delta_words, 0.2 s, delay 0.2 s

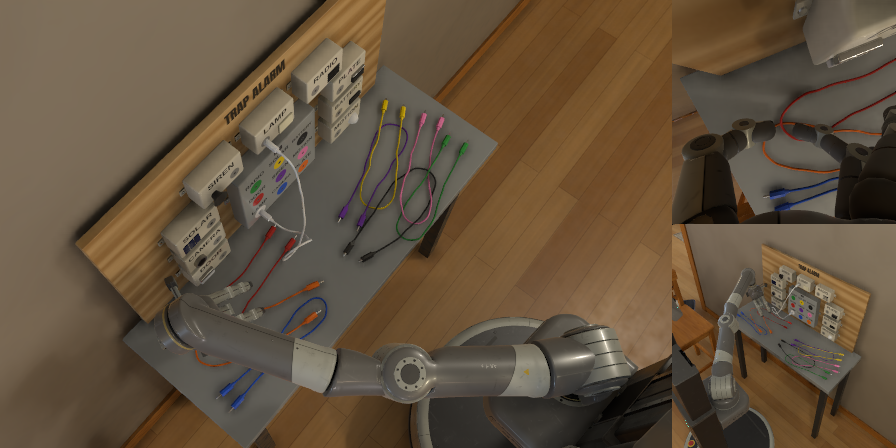R -250 1447 366, -8 97 24, 89 -3 45, 20, tips 0 -23 158, 30 125 157, 0 21 160, -30 125 157. Base. Camera 1490, 2 92 38, 100 -3 0

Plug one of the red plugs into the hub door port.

R left 3 down 26 away 6 tipaway 0t500499500i500500501m500500500r500500500 B500500500
